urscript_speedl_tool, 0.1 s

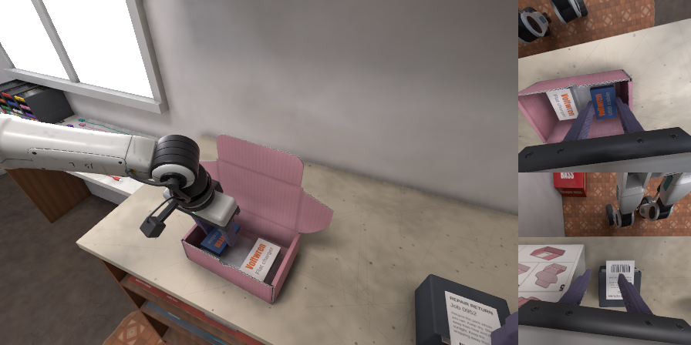R 371 406 94, 0 100 0, -84 0 54, 64. L -87 467 337, 12 97 22, -88 0 47, 50. Base. Camera 525, 0 65 76, 100 0 0

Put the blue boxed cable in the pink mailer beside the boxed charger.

speedl(in_tool([0.000, 0.000, 0.000, 0.00, 0.00, 0.00]), a=5) # right
rq_move(127) # right
speedl(in_tool([0.018, -0.001, 0.060, 0.00, 0.00, 0.00]), a=5) # left
rq_move(180) # left
set_base([0.000, 0.000, 0.00])
